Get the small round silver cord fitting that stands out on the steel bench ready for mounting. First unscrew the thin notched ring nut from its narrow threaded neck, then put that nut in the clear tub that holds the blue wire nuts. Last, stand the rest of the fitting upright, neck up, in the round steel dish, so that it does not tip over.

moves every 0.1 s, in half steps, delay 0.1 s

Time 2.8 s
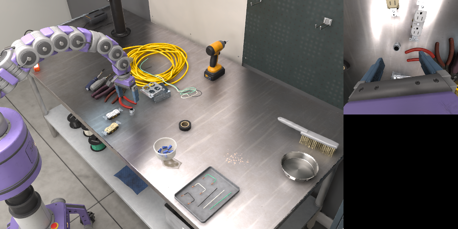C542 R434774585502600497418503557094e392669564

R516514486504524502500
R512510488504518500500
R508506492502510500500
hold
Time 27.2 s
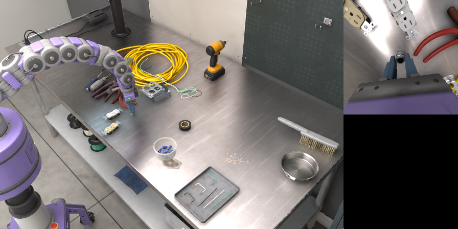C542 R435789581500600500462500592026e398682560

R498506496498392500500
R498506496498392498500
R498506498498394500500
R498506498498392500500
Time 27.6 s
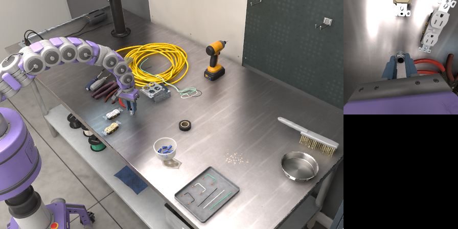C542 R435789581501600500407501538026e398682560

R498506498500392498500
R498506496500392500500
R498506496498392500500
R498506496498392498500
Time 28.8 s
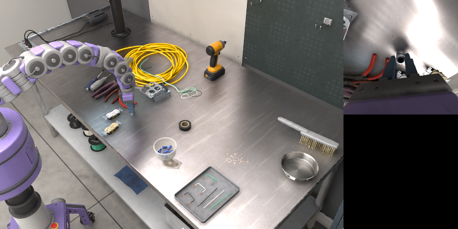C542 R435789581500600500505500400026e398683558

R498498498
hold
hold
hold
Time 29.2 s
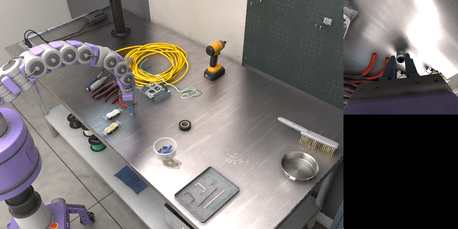C542 R435789581500600500506500400026e398683558

R500498498500500500511
hold
hold
hold
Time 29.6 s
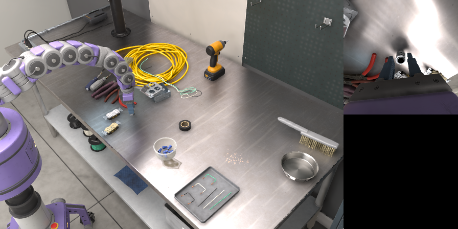C542 R435789581500600500506500400037e398684558

R498496498500510500500
R498496498500536500500
R498496498502564500500
R498496496502590500500
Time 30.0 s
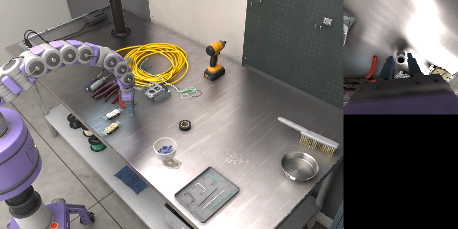C542 R435789581500600500488500401037e398683558

R498496496500604500500
R500496498500610500500
R500496500500612500500
R500496498502612500500
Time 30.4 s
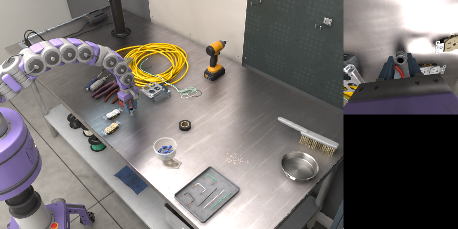C542 R435789581500600500422500438037e398682559

R498496498502610500500
R498496496500612500500
R498496498500612500500
R500496498502612500500
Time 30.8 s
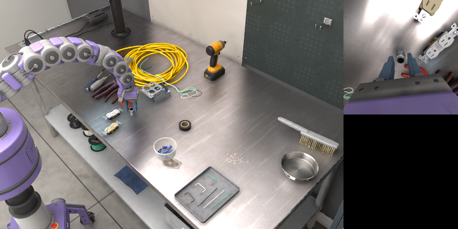C542 R435789581501600500401501516037e398682560

R500496496502612500500
R498498496500612502500
R498498498500612502500
R498496498502612500500
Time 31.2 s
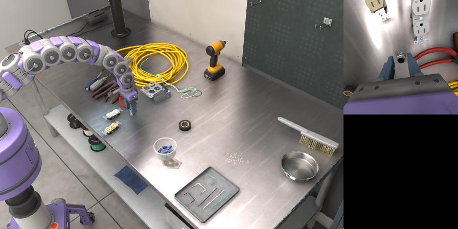C542 R435789581500600499446500584037e398682560

R498496498502610500500
R498496498500612500500
R500498498500612500500
R500496498502612500500
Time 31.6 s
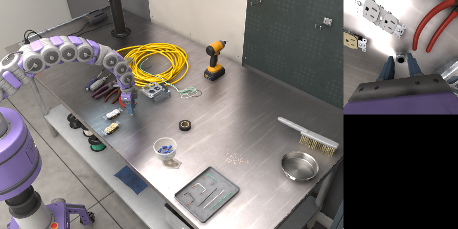C542 R435789581500600499525501597037e398682561

R498496498502612500500
R498496496500612500500
R498498498500612500500
R498496498502612500500
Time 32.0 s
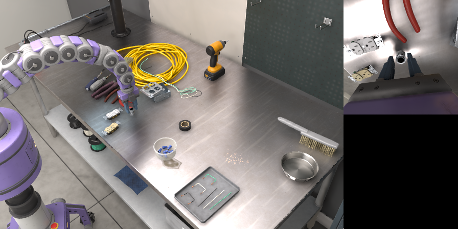C542 R435789581500600499589501547037e398682561

R500496496502612500500
R500496498502610500500
R498498498500604500500
R498496498500588500500
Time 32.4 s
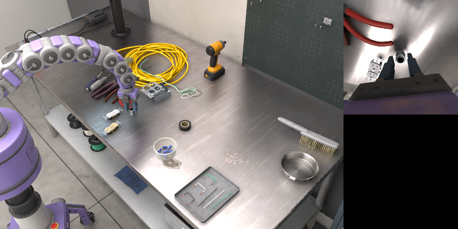C542 R435789581499600500594501466037e398682560

R498496498500562500500
R500496498500530500500
R500498498500508500500
hold
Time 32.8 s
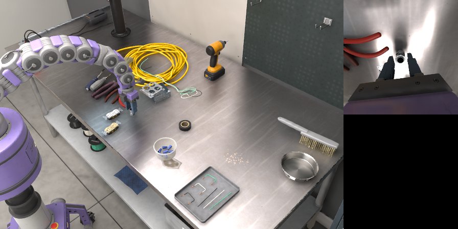C542 R435789581499600500575500434037e398682561

R498496498500500500464
hold
hold
hold
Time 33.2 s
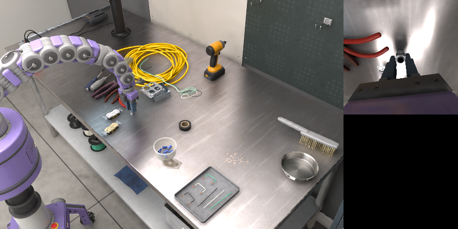C542 R435789581499600500575500433027e398682561

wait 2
R500498498
R500504498
R498506498
hold
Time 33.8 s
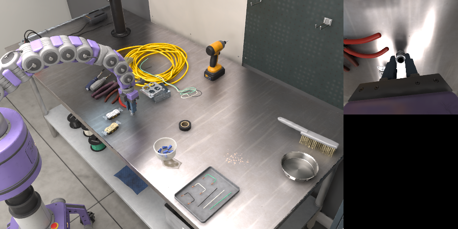C542 R435789581499600500575500434026e398682561

hold
R498506498500478500500
R498506498500452500500
R498506496500424500500
R498506498500404500500
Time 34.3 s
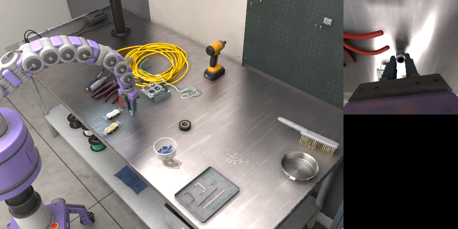C542 R435789581499600500585500447026e398682561

R498506498500396500500
R498506498500394500500
R498506496500392500500
R498506496500392500500
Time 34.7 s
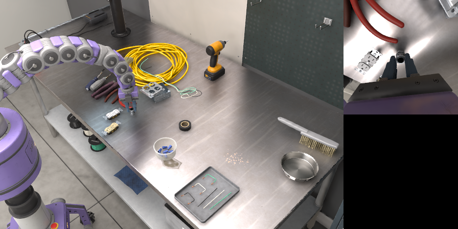C542 R435788581499600500598501518026e399682561

R498506496500394500500
R496506498498394498500
R496506498498392498500
R496506498500392500500
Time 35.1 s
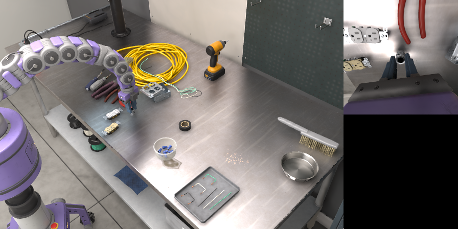C542 R435788581500600499557500582026e398682561

R498506496500392500500
R498506496498392500500
R498506496498392500500
R496506496498392500500
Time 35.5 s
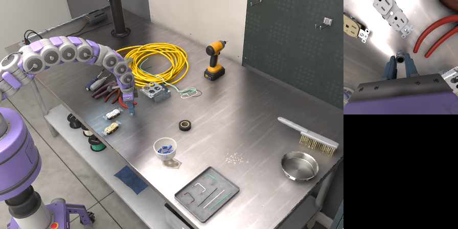C542 R435788581501600500491500600026e398682560

R498506496498394500500
R498506496498392500500
R498506496498392500500
R496506496498394500500
